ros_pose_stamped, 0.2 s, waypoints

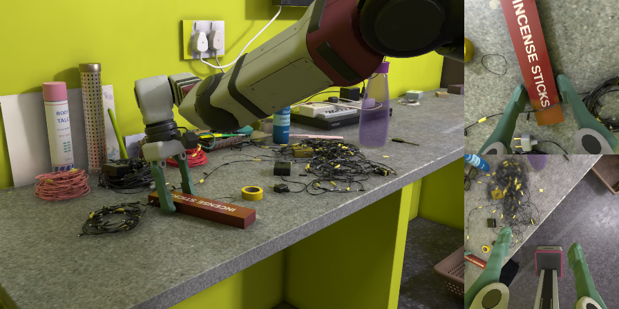R 620 -51 300, 22 12 -97, -31 -93 -18, 100. L 425 500 18, -12 -22 -97, -87 48 0, 55. Camera -392 372 355, 96 3 -29, 3 -100 0
right_pose: {position: {x: 0.6195, y: -0.0506, z: 0.2997}, orientation: {x: -0.978, y: 0.165, z: -0.100, w: 0.076}}
right_gripper: {position: 0.1000}
left_pose: {position: {x: 0.4249, y: 0.4996, z: 0.0179}, orientation: {x: 0.503, y: -0.854, z: 0.065, w: 0.111}}
left_gripper: {position: 0.0549}

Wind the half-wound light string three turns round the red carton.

right_pose: {position: {x: 0.6195, y: -0.0507, z: 0.2998}, orientation: {x: -0.978, y: 0.164, z: -0.100, w: 0.076}}
left_pose: {position: {x: 0.4248, y: 0.4995, z: 0.0177}, orientation: {x: 0.504, y: -0.854, z: 0.065, w: 0.111}}
left_gripper: {position: 0.0149}
